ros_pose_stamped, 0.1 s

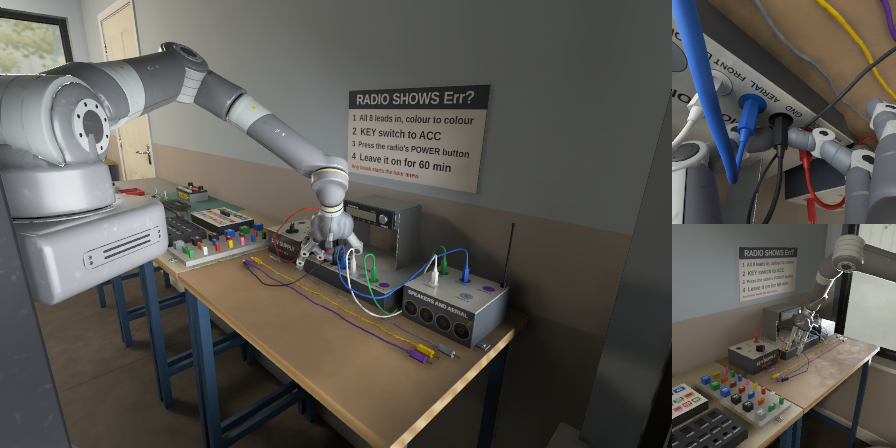R 644 -183 922, 37 9 -93, -21 98 1, 9, tips 0 -21 156, 30 96 176, 0 12 159, -30 95 176. Base. Camera -263 -508 1323, 90 32 -29, 34 -94 1
pose: {position: {x: 0.6436, y: -0.1834, z: 0.9218}, orientation: {x: -0.104, y: 0.976, z: 0.023, w: 0.191}}
gripper: {position: 0.0091}
thumb: {thumb_x: 0.0000, thumb_y: -0.0205, thumb_z: 0.1561}
index: {index_x: 0.0303, index_y: 0.0955, index_z: 0.1761}
middle: {middle_x: 0.0000, middle_y: 0.0118, middle_z: 0.1594}
ring: {ring_x: -0.0303, ring_y: 0.0949, ring_z: 0.1759}
base: {forward: 0.0000, left: 0.0000, turn_left: 0.000}

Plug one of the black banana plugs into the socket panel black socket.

pose: {position: {x: 0.6407, y: -0.1825, z: 0.9337}, orientation: {x: -0.103, y: 0.976, z: 0.023, w: 0.193}}
gripper: {position: 0.0145}
thumb: {thumb_x: 0.0000, thumb_y: -0.0246, thumb_z: 0.1561}
index: {index_x: 0.0303, index_y: 0.0954, index_z: 0.1762}
middle: {middle_x: 0.0000, middle_y: 0.0148, middle_z: 0.1594}
ring: {ring_x: -0.0303, ring_y: 0.0945, ring_z: 0.1761}
